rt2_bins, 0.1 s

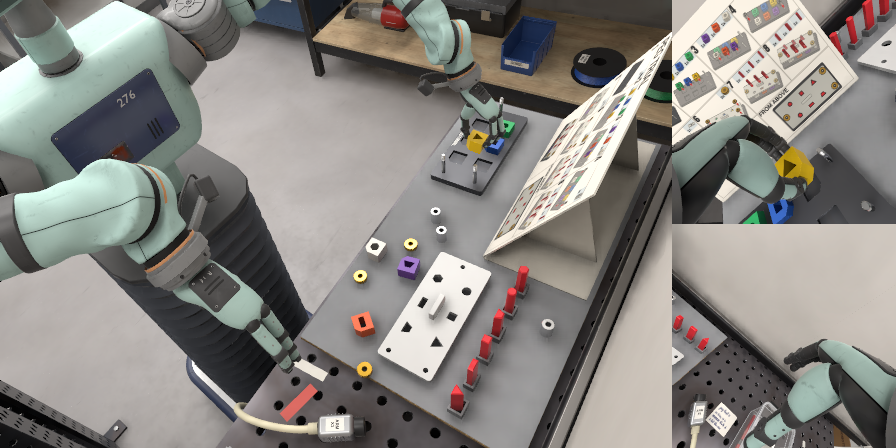R 525 -111 367, 0 0 -100, 100 0 0, 81, tips 13 -10 103, 18 89 104, 3 89 105. L 440 499 121, -9 -10 -99, -99 -10 10, 29, tips 13 -19 104, 17 -60 105, 3 -60 105. Base. Camera 823 -190 866, -51 38 -78, 75 64 -18

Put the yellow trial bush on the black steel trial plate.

0 128 128 128 128 128 128 0 128 128 128 128 128 128 128 128 128 129 133 120 128 128 128 209 128 128 128 128 128 128 128 128 128 128 128 128
